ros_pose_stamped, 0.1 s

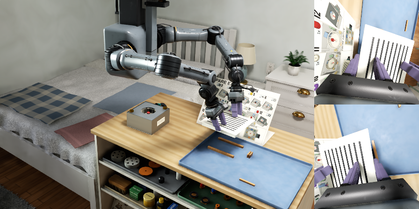R 538 -78 160, 36 15 -92, -29 -92 -27, 43. L 588 81 161, 21 -33 -92, -28 -92 26, 44. Base. Camera 839 -1587 1004, -36 82 -44, 91 41 2
right_pose: {position: {x: 0.5383, y: -0.0775, z: 0.1596}, orientation: {x: -0.965, y: 0.167, z: -0.170, w: 0.109}}
right_gripper: {position: 0.0434}
left_pose: {position: {x: 0.5881, y: 0.0805, z: 0.1606}, orientation: {x: 0.972, y: -0.125, z: 0.129, w: 0.152}}
left_gripper: {position: 0.0438}
base: {forward: 0.0000, left: 0.0000, turn_left: 0.000}

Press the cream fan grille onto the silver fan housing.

right_pose: {position: {x: 0.5386, y: -0.0750, z: 0.1606}, orientation: {x: -0.964, y: 0.167, z: -0.171, w: 0.115}}
right_gripper: {position: 0.0423}
left_pose: {position: {x: 0.5865, y: 0.0765, z: 0.1610}, orientation: {x: 0.971, y: -0.126, z: 0.128, w: 0.157}}
left_gripper: {position: 0.0427}
base: {forward: -0.0573, left: -0.0208, turn_left: 0.071}
